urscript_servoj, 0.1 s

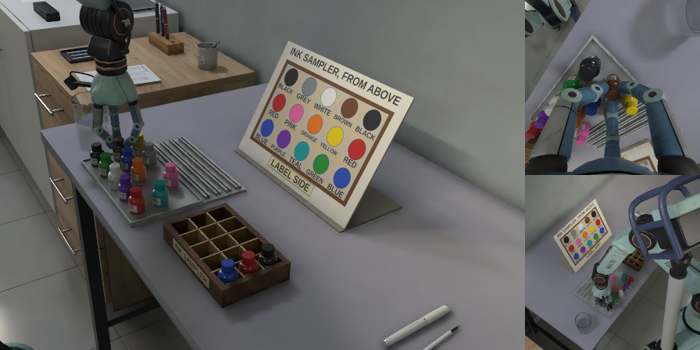R joints -45 39 112 -14 24 13, 297 328 806, 0 0 -100, 71 70 0, 17, tips 0 -15 147, 14 8 147, -16 9 147. Torso joints 274. Base. Camera 479 -731 1343, 10 86 -51, 100 -9 4
servoj([-0.7844, 0.6785, 1.9577, -0.2391, 0.4214, 0.2244])
rq_move(224)
set_thumb([0.000, -0.015, 0.147])
set_index([0.014, 0.008, 0.147])
set_middle([-0.016, 0.009, 0.147])
set_torso([0.274])
set_base([0.000, 0.000, 0.0000])

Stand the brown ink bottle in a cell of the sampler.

servoj([-0.7842, 0.6805, 1.9577, -0.2403, 0.4192, 0.2245])
rq_move(253)
set_thumb([0.000, -0.007, 0.143])
set_index([0.004, 0.003, 0.142])
set_middle([-0.006, 0.004, 0.142])
